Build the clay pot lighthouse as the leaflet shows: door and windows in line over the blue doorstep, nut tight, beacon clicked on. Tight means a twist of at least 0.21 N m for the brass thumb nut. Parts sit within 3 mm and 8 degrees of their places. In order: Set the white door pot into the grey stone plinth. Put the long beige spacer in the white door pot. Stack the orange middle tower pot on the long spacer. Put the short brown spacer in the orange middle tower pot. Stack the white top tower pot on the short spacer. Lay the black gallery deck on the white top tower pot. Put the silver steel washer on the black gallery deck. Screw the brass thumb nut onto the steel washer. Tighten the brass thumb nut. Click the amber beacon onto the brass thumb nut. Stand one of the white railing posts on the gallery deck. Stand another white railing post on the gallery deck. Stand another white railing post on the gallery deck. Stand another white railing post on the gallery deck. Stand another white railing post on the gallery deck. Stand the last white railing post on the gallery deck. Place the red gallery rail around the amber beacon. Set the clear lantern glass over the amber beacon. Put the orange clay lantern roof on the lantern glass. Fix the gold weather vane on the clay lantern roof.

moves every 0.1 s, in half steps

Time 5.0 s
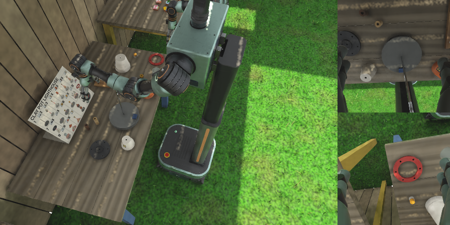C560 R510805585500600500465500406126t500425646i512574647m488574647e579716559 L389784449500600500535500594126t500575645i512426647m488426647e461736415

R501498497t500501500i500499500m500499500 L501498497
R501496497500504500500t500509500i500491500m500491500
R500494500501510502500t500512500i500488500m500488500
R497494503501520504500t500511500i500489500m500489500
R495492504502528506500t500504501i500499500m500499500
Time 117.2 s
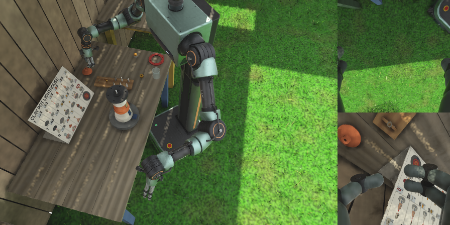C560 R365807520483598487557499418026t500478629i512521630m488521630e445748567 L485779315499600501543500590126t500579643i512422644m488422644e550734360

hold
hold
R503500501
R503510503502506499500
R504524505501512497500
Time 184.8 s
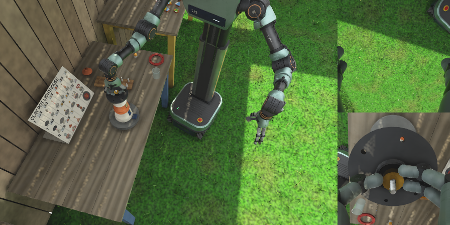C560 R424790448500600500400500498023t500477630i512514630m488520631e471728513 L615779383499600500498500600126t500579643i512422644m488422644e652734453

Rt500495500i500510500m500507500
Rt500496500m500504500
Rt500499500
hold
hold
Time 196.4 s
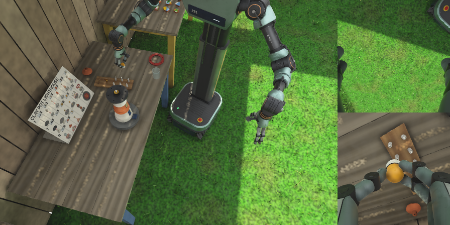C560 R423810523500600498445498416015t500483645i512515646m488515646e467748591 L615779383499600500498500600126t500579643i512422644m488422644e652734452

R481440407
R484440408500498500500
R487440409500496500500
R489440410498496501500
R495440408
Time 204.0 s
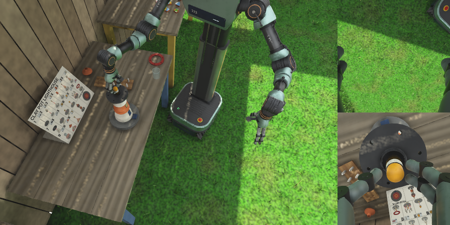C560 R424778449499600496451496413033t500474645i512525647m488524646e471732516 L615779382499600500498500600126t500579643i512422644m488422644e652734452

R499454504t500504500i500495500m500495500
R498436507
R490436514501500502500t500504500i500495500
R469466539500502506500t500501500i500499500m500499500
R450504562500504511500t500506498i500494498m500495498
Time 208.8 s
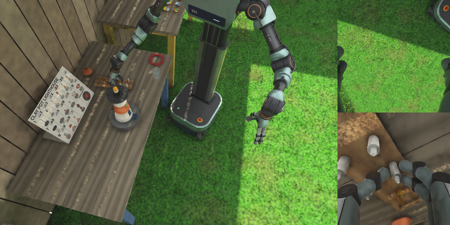C560 R401854515474596498443483419014t500485646i512516647m488516646e470754556 L615779383499600500498500600126t500579643i512422644m488422644e652734452

Rt500506500i500495500m500495500
Rt500506500i500495500m500495500
Rt500506500i500495500m500495500
Rt500503498i500499499m500499499
Rt500505497i500496498m500497498
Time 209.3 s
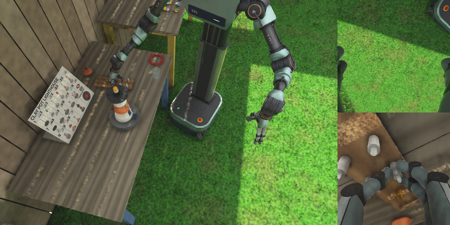C560 R401854515474596498443483419003t500490647i512511647m488511647e470754556 L615779383499600500498500600126t500579643i512422644m488422644e652734452

Rt500505497
R501496502t500506498i500495499m500495499
R501482502m500496499
R501468502i500495498
R501468502
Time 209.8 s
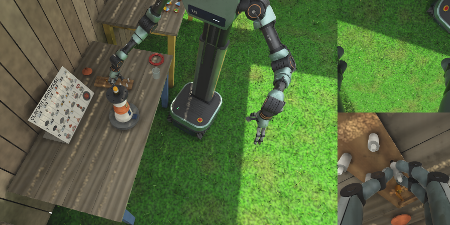C560 R401850515473596498443483419002t500491646i512511647m488510646e471755559 L615779382499600500498500600126t500579643i512422644m488422644e652734452

R501476502
R501486502
hold
hold
hold
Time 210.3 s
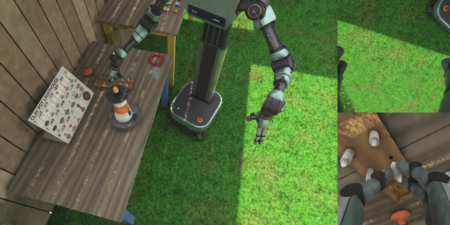C560 R401847515474596498443483419002t500491646i512511647m488510646e471756562 L615779383499600500498500600126t500579643i512422644m488422644e652734452

R502482493
R506464481
R508444469
R514426461500498500500
R514414455
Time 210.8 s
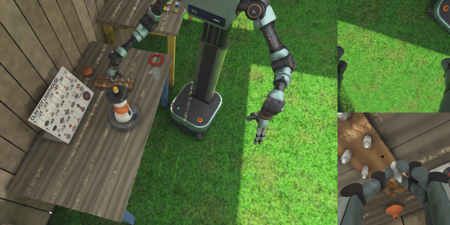C560 R402836509473596498444483419002t500491646i512511647m488510646e472756563 L615779383499600500498500600126t500579643i512422644m488422644e652734452

R514410455500498500500
R512406455
R511404460497498499500
R508402463
R507404466499498498500
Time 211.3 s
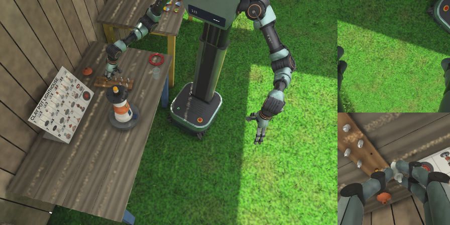C560 R405811497473596496445482418002t500491646i512511647m488510646e471755561 L615779383499600500498500600126t500579643i512422644m488422644e652734452

R509404461499496498500
R512406455499496498500
R515412448499496498500
R519420436499496498500
R524430425499496498500
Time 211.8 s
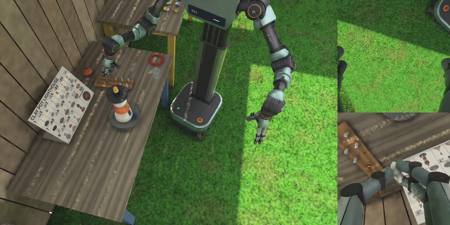C560 R408787483475597494448482417002t500491646i512511647m488510646e469751548 L615779383499600500498500600126t500579643i512422644m488422644e652734452

R527442422499498498500
R529452420499496498500
R527464422497496497500
R523490439497496497500
R514514461497496499500
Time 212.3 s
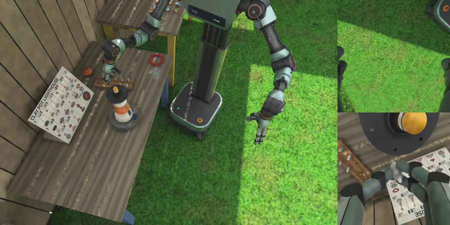C560 R415776463477597492450482415002t500491646i512511647m488510646e473744528 L615779382499600500498500600126t500579643i512422644m488422644e652734452

R507522483
R501520497
R501512504
hold
hold
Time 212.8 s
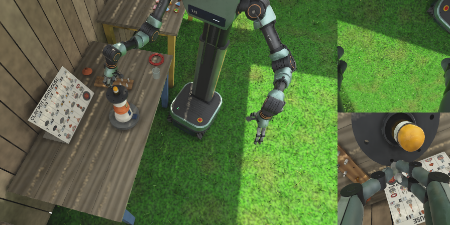C560 R416781459478597491451481415002t500491646i512511647m488510646e474744527 L615779383499600500498500600126t500579643i512422644m488422644e652734452

R499500503
R499504503
R499508504501500497500
R499510504
R499508503500500500500
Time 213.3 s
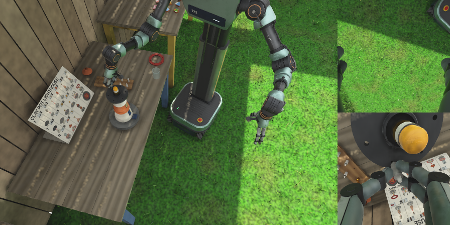C560 R416783459479597492451482415002t500491646i512511647m488510646e474744527 L615779382499600500498500600126t500579643i512422644m488422644e652734452

R499510503
R501510504
R501510504
R499506503
R499502503
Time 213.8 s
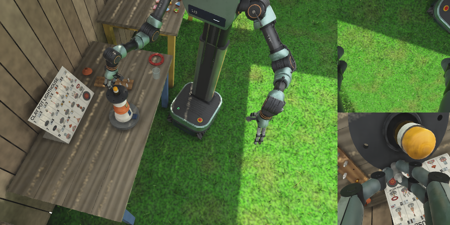C560 R416786459478597492451482415002t500491646i512511647m488510646e474745527 L615779383499600500498500600126t500579643i512422644m488422644e652734452

hold
hold
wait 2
R499500504
hold
hold
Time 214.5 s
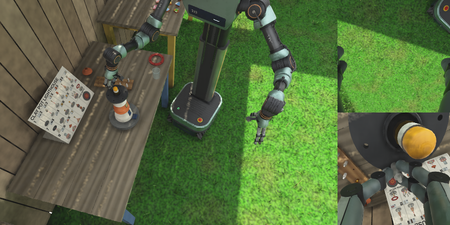C560 R416786459478597492451482415002t500491646i512511646m488510646e474745527 L615779382499600500498500600126t500579643i512422644m488422644e652734452

Rt500504498i500496498m500498499
Rt500501500i500499500m500499500
Rt500499500i500501500m500501500
Rt500498500i500502500m500502500
Rt500496500i500503500m500504500
Rt500495500i500504500m500505500
R499498503t500490500i500510500m500511500
Ri500506500m500507500
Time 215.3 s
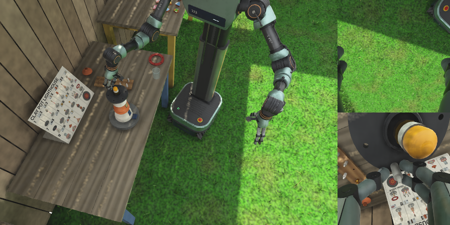C560 R416786459478597492451482415018t500483646i512518647m488518646e474745527 L615779382499600500498500600126t500579643i512422644m488422644e652734452

Ri500503500m500504500
hold
R501494502
R501478502
R499460504m500499500
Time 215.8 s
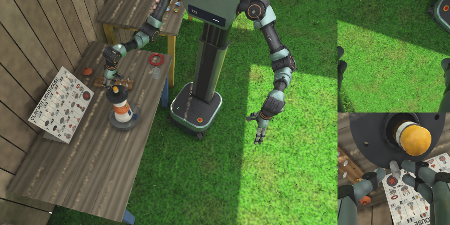C560 R416783459478597492451482415023t500479646i512519647m488520646e474745527 L615779382499600500498500600126t500579643i512422644m488422644e652734452

R499440509500498500500
R501434521500496500500
R505462556500494500500
R506500589503490501500
R503534603503488501500
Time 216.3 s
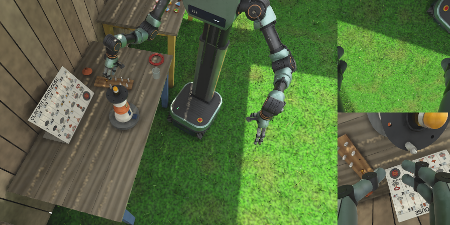C560 R417775472478597491457482412023t500479646i512519647m488519646e472748535 L615780382499600500498500600126t500579643i512422644m488422644e652734452

R497552597501488502500
R492570590500488500500
R487576577500488500500
R483580570503486501500
R481584564503486501500
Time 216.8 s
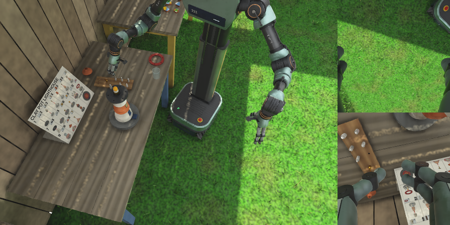C560 R414795494478597490468483407023t500479646i512519647m488519646e470755563 L615779383499600500498500600126t500579643i512422644m488422644e652734452

R481588564501488502500
R481586564499488503500
R481584566499488503500
R480584569501490502500
R481582571501490502500
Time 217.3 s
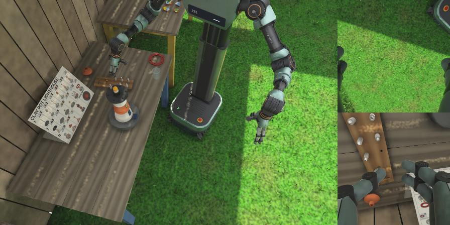C560 R409818511477597488478483404023t500479646i512519647m488519646e471754580 L615779383499600500498500600126t500579643i512422644m488422644e652734452

R484580567501490502500
R484578567501490502500
R484572563498490501500
R486564556498490501500
R490550542501492502500
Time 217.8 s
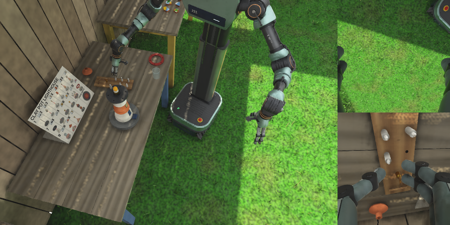C560 R405838528478596485488482402023t500479646i512519647m488519646e472753587 L615779383499600500498500600126t500579643i512422644m488422644e652734452

R494536525501494502500
R496524512501494502500
hold
R501502502
hold
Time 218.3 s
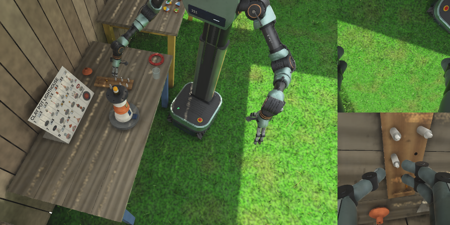C560 R404843530478596485491483402023t500479646i512519647m488519646e472754586 L615779383499600500498500600126t500579643i512422644m488422644e652734452

R501498502
hold
hold
hold
R500498500
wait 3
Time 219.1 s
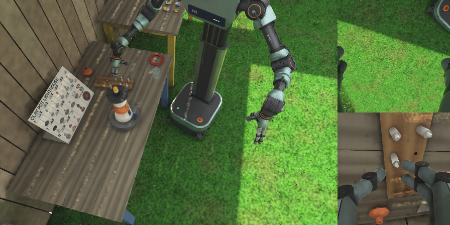C560 R404843530478596485491483402023t500479646i512519647m488519646e472754586 L615779383499600500498500600126t500579643i512422644m488422644e652734452

R499512498
R494528496
R491538493
R490542495
R494532496
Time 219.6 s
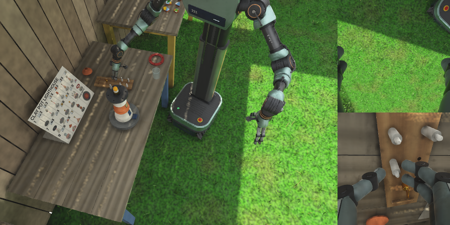C560 R402852528478596485491483402023t500479646i512519647m488519646e472755578 L615779383499600500498500600126t500579643i512422644m488422644e652734452

R497520499
R500508500
hold
hold
Rt500505499i500496500m500496500
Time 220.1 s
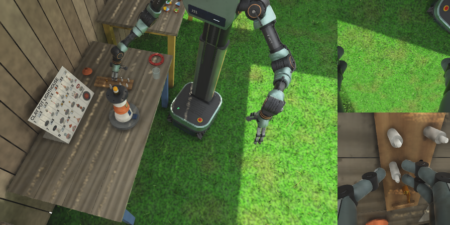C560 R402854528478596485491483402023t500479646i512519647m488519646e471755574 L615779383499600500498500600126t500579643i512422644m488422644e652734452

Rt500506499i500495500
Rt500506500i500495500m500495500
Rt500505500i500495500m500495500
Rt500504500i500495500m500495500
Rt500505500i500495500m500495500
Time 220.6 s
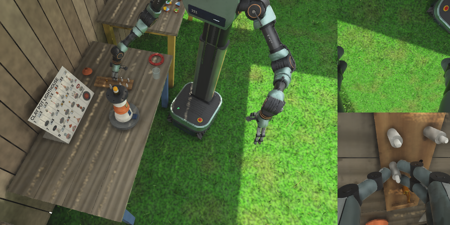C560 R402854528478596485491483402007t500487645i512512647m488512647e471755574 L615779383499600500498500600126t500579643i512422644m488422644e652734452

Rt500505500i500495500m500495500
Rt500502500i500494500m500495500
Rt500499500i500500499m500495500
Rt500502499i500498499m500497499
Rt500506498i500496498m500497498
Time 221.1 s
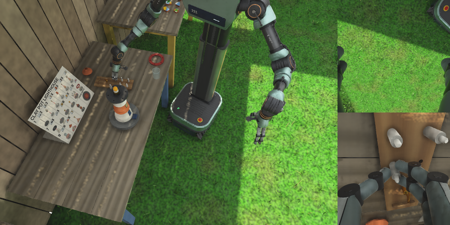C560 R402853528478596485491483402004t500488646i512510647m488508647e471755574 L615779383499600500498500600126t500579643i512422644m488422644e652734452

Rt500508497i500495498m500497498
R501496502t500505498i500496499m500498499
R501482502
R501470502
R501470502
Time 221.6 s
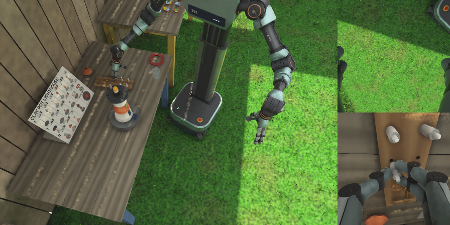C560 R402850528477596485491483402002t500490646i512509647m488509647e471755577 L615779383499600500498500600126t500579643i512422644m488422644e652734452

R501476502
R501486502t500505498
R501494502
hold
Rm500497498
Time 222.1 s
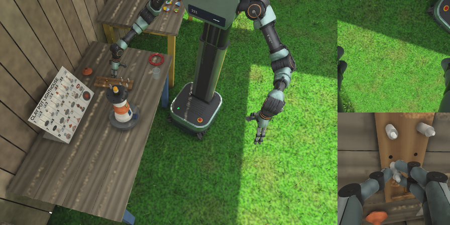C560 R402847528478596485491483402002t500490646i512509647m488509647e471755580 L615779383499600500498500600126t500579643i512422644m488422644e652734452

R502496499i500495498
R500484489499498498500
R501468474
R501448455499496498500m500497499
R502432442499494498500t500506498
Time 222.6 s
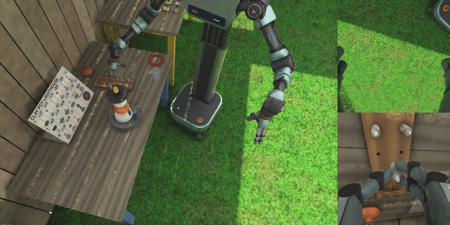C560 R402839521479597484493483402002t500490646i512509647m488509646e471754579 L615779383499600500498500600126t500579643i512422644m488422644e652734452

R502420434499492498500
R501418432499490498500m500496499
R500418430501490496500
R498416429501490496500
R495416427499490498500
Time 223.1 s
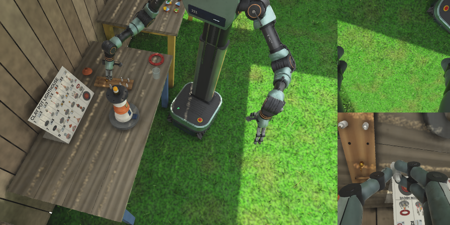C560 R401819503483597483501483402002t500490646i512509647m488509646e466753570 L615779383499600500498500600126t500579643i512422644m488422644e652734452

R494418430499490498500
R494418430501490497500
R493416428501490497500
R493418428499490498500
R495418425500490500500
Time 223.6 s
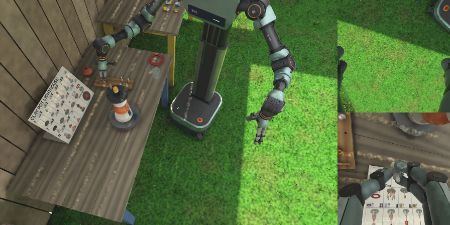C560 R399795481486597481510483402002t500490646i512509647m488509646e462747552 L615779383499600500498500600126t500579643i512422644m488422644e652734452

R500422423500490500500
R505426420500490500500
R518434419500490500500
R530440419502490499500
R543454419502490499500
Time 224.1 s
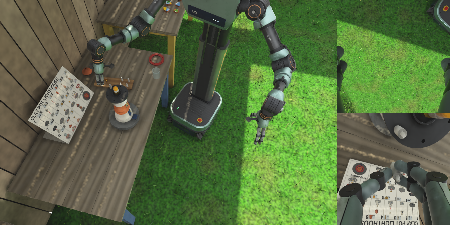C560 R403777458489598481520484403002t500490646i512509647m488509646e461736530 L615779382499600500498500600126t500579643i512422644m488422644e652734452

R550472425499490498500
R545496441499492498500
R531518463500492500500
R516528486
R504522499
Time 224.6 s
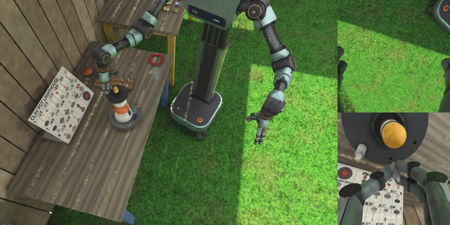C560 R411780446491598481526484405002t500490646i512509647m488509646e466732519 L615779382499600500498500600126t500579643i512422644m488422644e652734452

R499512504
hold
hold
hold
hold
R499500504
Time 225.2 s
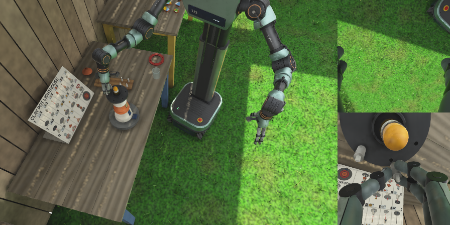C560 R411781446491598481526484405002t500490646i512509647m488509646e467732519 L615779382499600500498500600126t500579643i512422644m488422644e652734452

R500500506
hold
hold
hold
R501500502502500499500
R501504502506500498500
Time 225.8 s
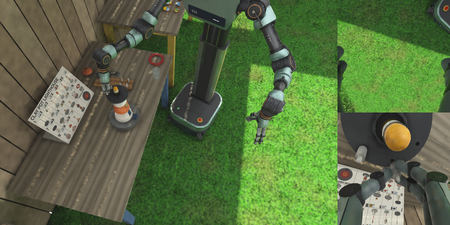C560 R411781446491598481526484405002t500490646i512509647m488509646e466732519 L615779383499600500498500600126t500579643i512422644m488422644e652734452

R501508502506500498500
R501508502504500499500
R501510504
R499508504
R499510504
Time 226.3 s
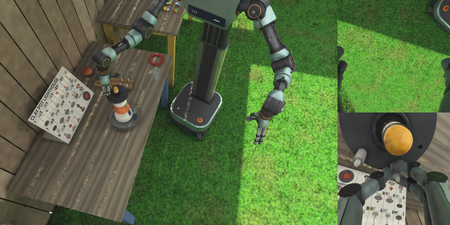C560 R411784446492598485526487404002t500490646i512509647m488509646e466730518 L615779382499600500498500600126t500579643i512422644m488422644e652734452

R499508504
R501504504
hold
hold
Rt500504498i500497499m500498499
Rt500498499i500502499m500503500
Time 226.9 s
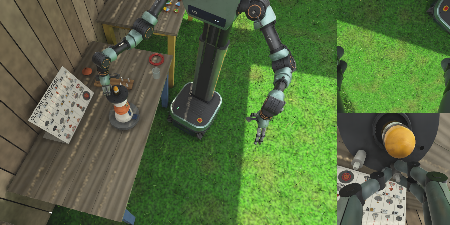C560 R411785446492598484526487404002t500490646i512509647m488509646e466730518 L615779382499600500498500600126t500579643i512422644m488422644e652734452

Rt500492500i500508500m500509500
Rt500490500i500510500m500510500
Rt500491500i500510500m500510500
Rt500495500i500505500m500505500
hold
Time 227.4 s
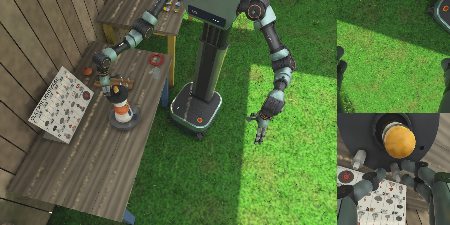C560 R411785446492598484526487404023t500479645i512520646m488520646e466730518 L615779382499600500498500600126t500579643i512422644m488422644e652734452

hold
R499488504
R499472504
R499452504t500501500i500499500m500499500
R498434507
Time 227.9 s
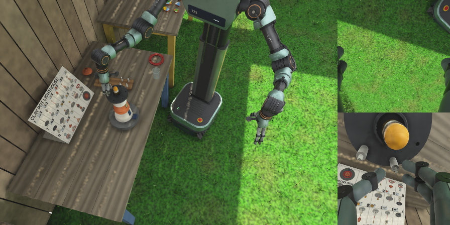C560 R411778447492598484526487404023t500479645i512519646m488519646e466730518 L615779382499600500498500600126t500579643i512422644m488422644e652734452

R490436527499498498500
R475456560
R465490585499498498500
R464520596
R473546590
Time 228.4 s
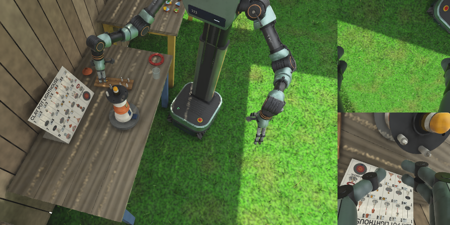C560 R405774465493598484527486405022t500480645i512519646m488519646e461735530 L615779383499600500498500600126t500579643i512422644m488422644e652734452

R482560581497500499500
R488570574498500501500
R493576568499502503500
R496582565499502503500
R499582562
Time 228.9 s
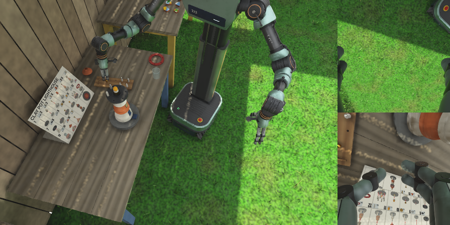C560 R402795484492598482526485405022t500480645i512519646m488519646e461746551 L615779383499600500498500600126t500579643i512422644m488422644e652734452

R501582561497500503500
R503584563
R510584562497500503500
R514582563497498503500
R517582566497496503500
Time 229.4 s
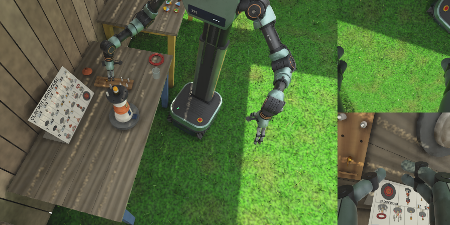C560 R405818500489597480528484405022t500480645i512519646m488519646e465752567 L615779383499600500498500600126t500579643i512422644m488422644e652734452

R521576565499494503500
R526572565499492503500
R531568563497490503500
R530560553497488503500
R525552540497488503500
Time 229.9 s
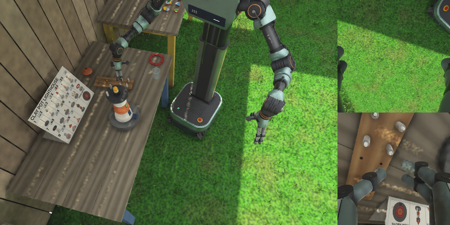C560 R411835515489597478536483408022t500480645i512519646m488519646e472755581 L615779383499600500498500600126t500579643i512422644m488422644e652734452

R516542522497490503500
R508532510499492503500
R503518501
hold
hold
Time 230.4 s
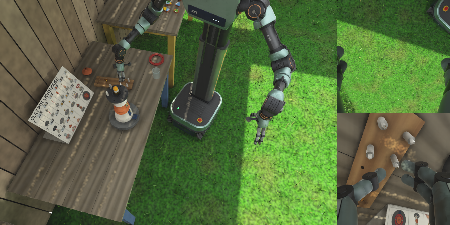C560 R413843517488596476541482411022t500480645i512519646m488519646e474756581 L615779382499600500498500600126t500579643i512422644m488422644e652734452

hold
hold
R497512499
R495528493
R496540489
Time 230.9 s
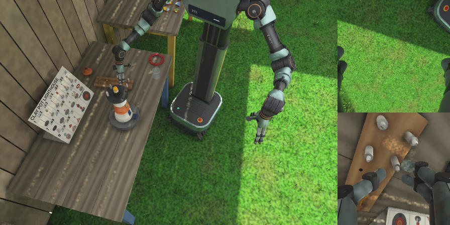C560 R413847516488596476541482411022t500480645i512519646m488519646e474756578 L615779383499600500498500600126t500579643i512422644m488422644e652734452

R496542489
R497532492
R499520496
hold
R501500502
